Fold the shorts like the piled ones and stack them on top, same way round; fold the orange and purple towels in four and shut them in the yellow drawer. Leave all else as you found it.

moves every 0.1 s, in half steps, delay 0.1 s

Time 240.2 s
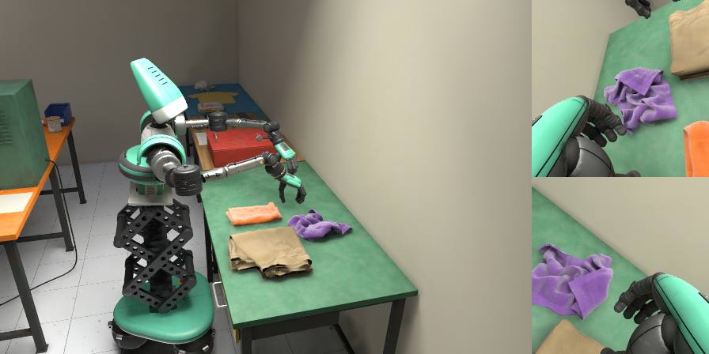C526 R528705626500600500597500523045t515517625i521576625m504577625r488577622l472579610e434659573 L524707696500600500431500573044t515483624i521423625m504424625r487423622l473421609e442668765

hold
hold
hold
hold
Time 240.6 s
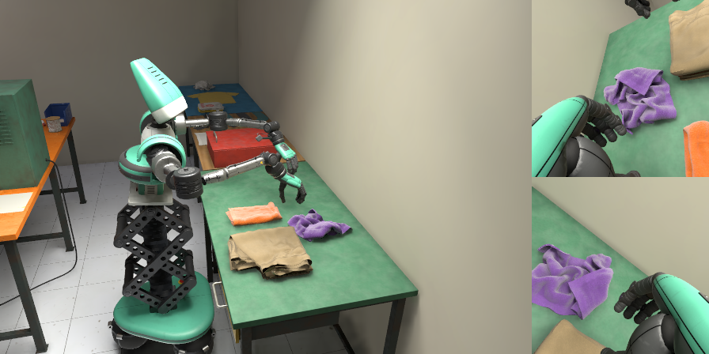C526 R528705626500600500597500523045t515517625i521576625m504577625r488577622l472579610e434660573 L524707696500600500431500573044t515483624i521423625m504424625r487423622l473421609e442667765

hold
L494496508494492500500t500495500i500505500m500504500r500505500l500505500
L488492517489486500500
L482490525486480500500t500495500m500504500r500505500l500505500
L479488528483474499500t500496500i500504500m500504500r500503500l500503500
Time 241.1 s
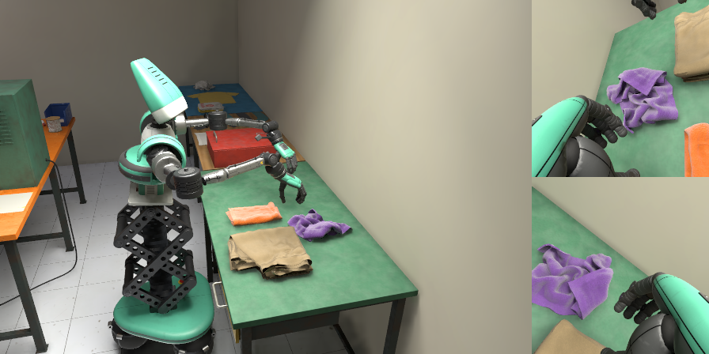C526 R528705626500600500597500523045t515517625i521576625m504577625r488577622l472579610e434660573 L523706698501600495427504568037t515479625i521428625m504427625r487428622l473426609e439668772

L478488529482472501500t500492499i500504500m500502500r500502500
L478488529480474502500t500499500i500501500
L478486529479474501500t500493499i500503500m500502500
L478488529480472499500t500502500i500499500m500501500
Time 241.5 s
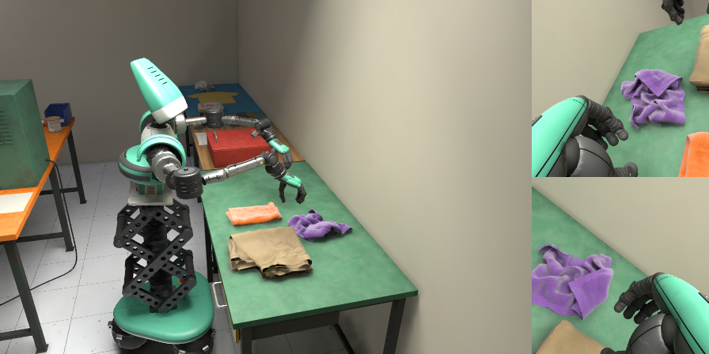C526 R528705626500600500597500523045t515517625i521576625m504577625r488577622l472579610e434660573 L518703704503598481415512550029t515474624i521431625m504430625r487430622l473428609e433669784

L476490528482472501500e467498547
L476490528480474502500i500499500e466498543
L478492529480474502500
L476490528480472499500
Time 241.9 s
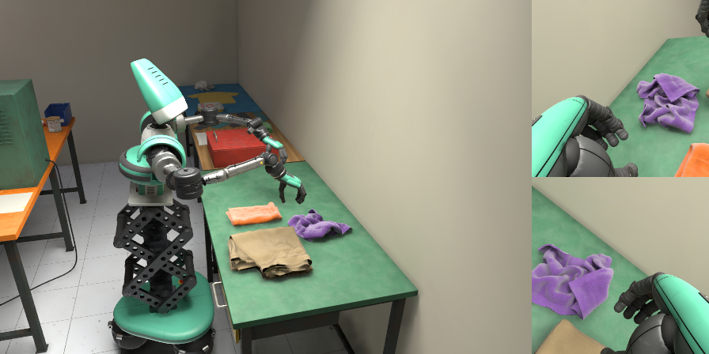C526 R528704626500600500597500523045t515517625i521576625m504577625r488577622l472579610e434660573 L514701710508594468406518530030t515475624i521431625m504431625r487430622l473428609e425669793

L474498527482472501500
L476496528482472501500
L476496528482472501500
L476498528479474501500
